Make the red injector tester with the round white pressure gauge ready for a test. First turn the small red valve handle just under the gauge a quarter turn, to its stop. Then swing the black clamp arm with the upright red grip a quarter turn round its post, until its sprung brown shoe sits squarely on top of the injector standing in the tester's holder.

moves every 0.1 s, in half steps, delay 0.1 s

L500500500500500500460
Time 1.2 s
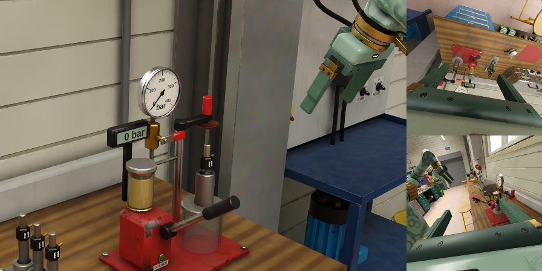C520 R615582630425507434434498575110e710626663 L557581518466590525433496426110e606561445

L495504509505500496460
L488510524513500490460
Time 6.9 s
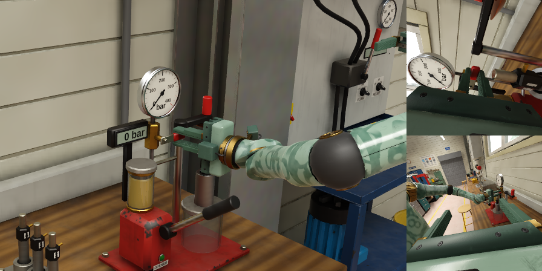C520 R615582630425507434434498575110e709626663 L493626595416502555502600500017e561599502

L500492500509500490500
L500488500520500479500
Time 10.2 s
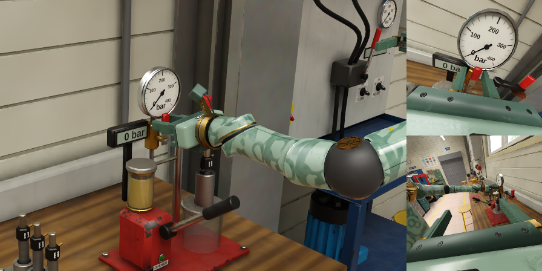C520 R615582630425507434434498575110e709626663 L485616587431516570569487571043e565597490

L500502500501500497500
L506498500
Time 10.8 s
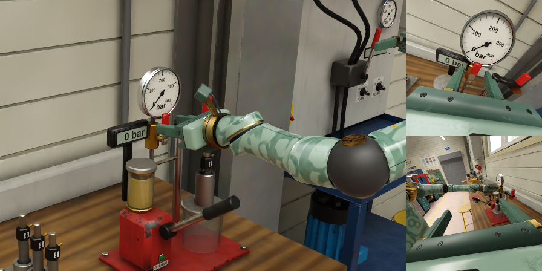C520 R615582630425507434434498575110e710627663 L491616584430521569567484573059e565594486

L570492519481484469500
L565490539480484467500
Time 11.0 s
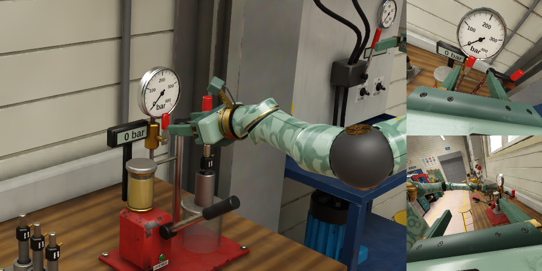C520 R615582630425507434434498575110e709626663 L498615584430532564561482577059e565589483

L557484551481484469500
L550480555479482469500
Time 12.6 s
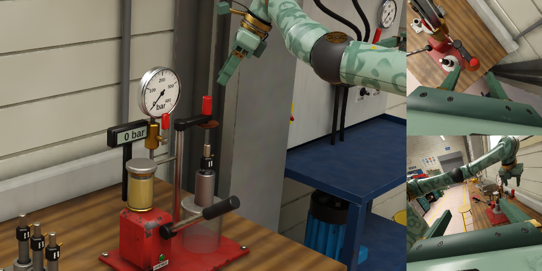C520 R615582630425507434434498575110e710626663 L516602625456590503507500600059e566570557

hold
hold
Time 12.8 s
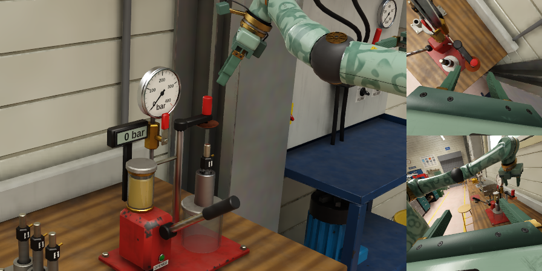C520 R615582630425507434434498575110e709626663 L516602624455589503507500600059e566570557

L485534500500498500500
L470564499
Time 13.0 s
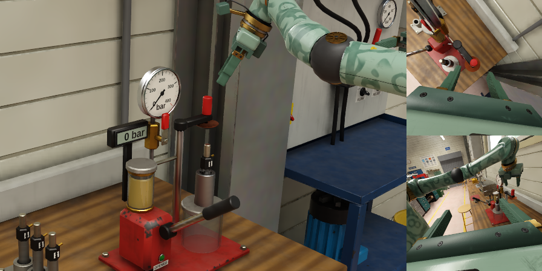C520 R615582630425507434434498575110e710626663 L516602625455589503507500600059e566570557

L466570501
L473554502
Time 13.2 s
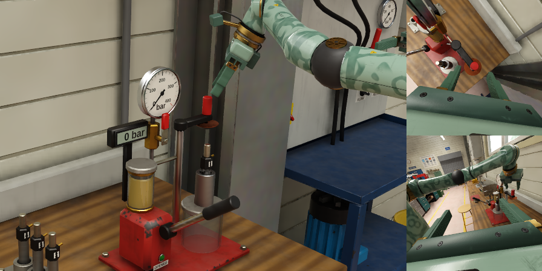C520 R615582630425507434434498575110e710626663 L512611624456590503506500600059e566573558

L481538501
L487528499
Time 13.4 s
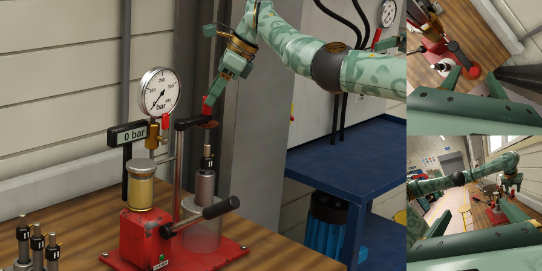C520 R615582630425507434434498575110e709626663 L509616625456590503506500600059e567575560

L491520499
L494514500498500501500
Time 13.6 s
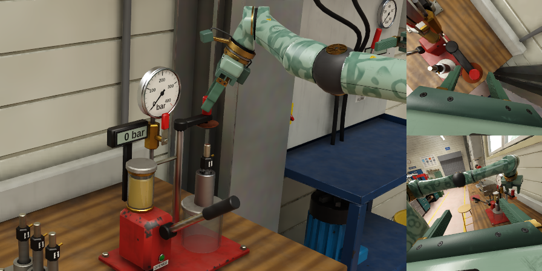C520 R615582630425507434434498575110e709626663 L508619625455589503506500600059e568576561

L496508501
hold
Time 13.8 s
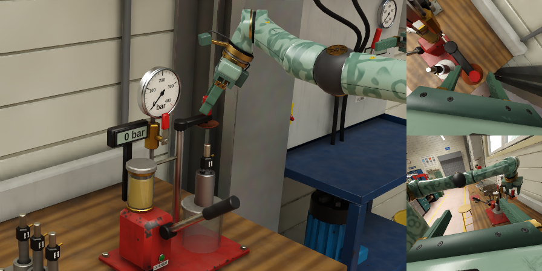C520 R615582630425507434434498575110e710626663 L507620625455589502506501600059e568577561

hold
L501498497500500500460
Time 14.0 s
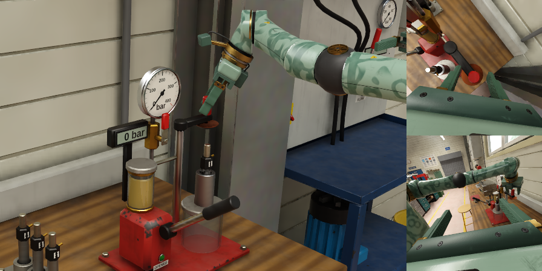C520 R615582630425507434434498575110e710626663 L507620625455589502506501600059e569577562

L501498497500500500460
L500498500500500500460
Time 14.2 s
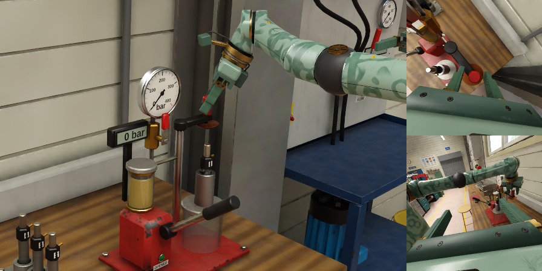C520 R615582630425507434434498575110e710626663 L507620625455589502506501600029e569577562

L500498500500500500478
L500498500500500500500
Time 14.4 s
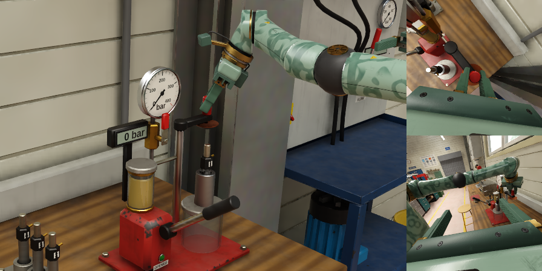C520 R615582630425507434434498575110e709626663 L507620625455589503506500600022e569577562

hold
L502500499498502501500
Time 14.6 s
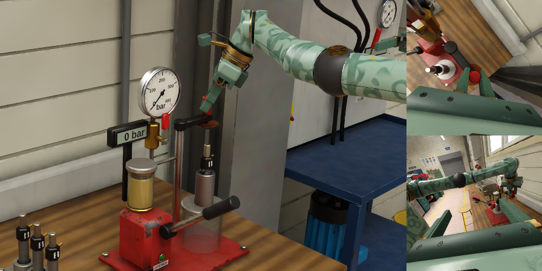C520 R615582630425507434434498575110e709626663 L507620625455589503506499600022e568577561

L510500492498516501500
L517500483498532501500
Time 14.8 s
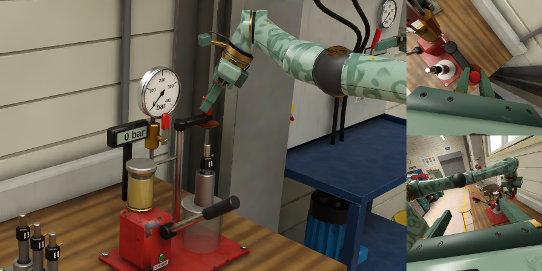C520 R615582630425507434434498575110e710626663 L507620625455589504507499600022e568577561

L526500473497542499500
L530500462497542497500
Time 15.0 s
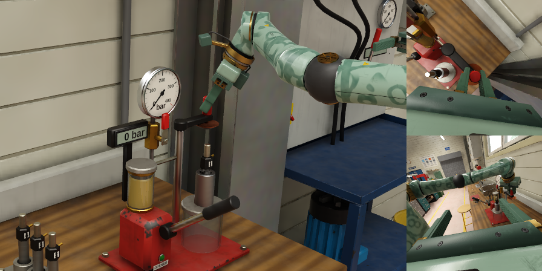C520 R614582631425507434434499575110e710626663 L508620625455589511520499598021e564579555

R510496492 L531502458497540497500e472512429
L525502454497538497500
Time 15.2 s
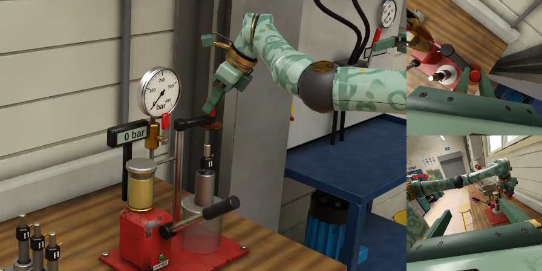C520 R614582631425507434434498575110e710626663 L510620622458589517536499593021e561581547

L521502451495538498500
L516502448495536498500
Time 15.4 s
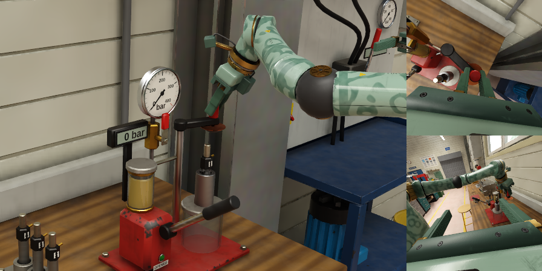C520 R615582631425507434434498575110e710626663 L512620619461589523549499587021e559582540

R503496490 L512502448496536500500
L506502446496536500500
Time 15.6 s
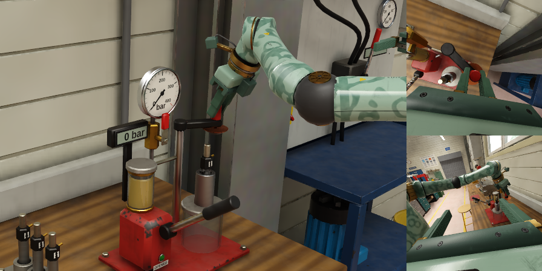C520 R615582631425507434434498575110e710626663 L514620617465589529561499579021e558583534

R503496490 L502502445496538500500
L497502443496538500500
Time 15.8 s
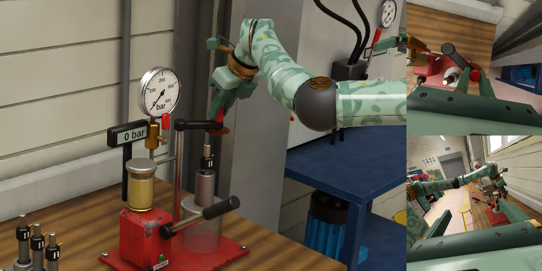C520 R615582631425507434434498575110e710626663 L515620614469589534572499569021e557584529

L492502443496536500500
L488504442496536500500
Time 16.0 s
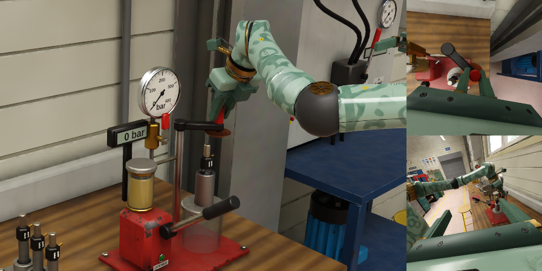C520 R615582631425507434434498575110e710626663 L515620611474589538582499557021e557585524

L484504444496536500500
R499498492 L479504442496536500500
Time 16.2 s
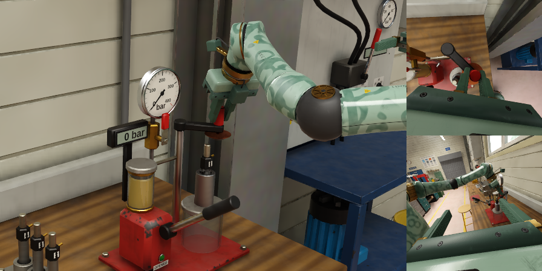C520 R615582631425507434434498575110e710626663 L515620608480589541590499544021e556586521

L473504444496534500500
L469504443496534500500
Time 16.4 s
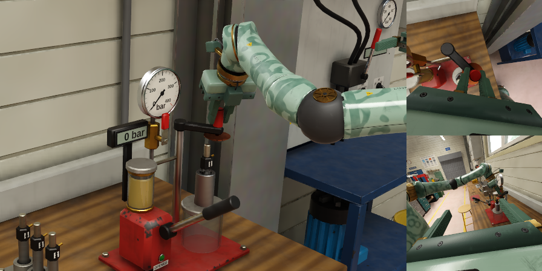C520 R615582631425507434434498575110e710626663 L515619604486589544595500530021e556587518

L463504446496534500500
L460504447496534500500
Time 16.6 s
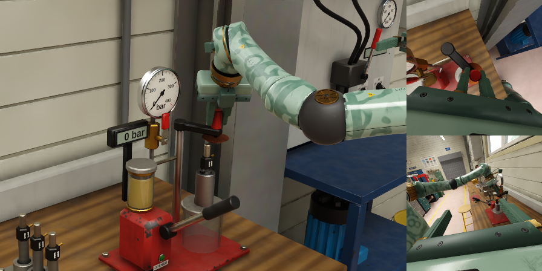C520 R616582631425507434434498575110e710626663 L514619601493589545599500516021e557587517

L458504454496528500500
L460504460496520501500
